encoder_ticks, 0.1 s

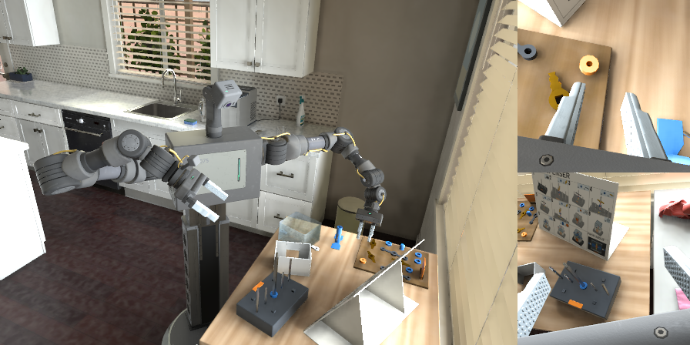R joints 113 49 -75 122 -56 9 -60, 506 -120 490, 41 71 -57, 86 -50 0, 110. L joints 87 103 -119 92 -33 36 -141, 327 602 93, 45 -51 -73, -75 -67 0, 36. Torso joints 814. Base. Camera 1372 -379 1016, -83 36 -42, 38 92 4
3331,2608,1199,3440,1410,2156,1363,110,3037,3220,698,3098,1673,2452,442,36,814,0,0,2048

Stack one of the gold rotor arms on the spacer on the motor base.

3330,2607,1198,3440,1411,2154,1362,110,3059,3234,643,3006,1716,2497,461,36,815,0,0,2048
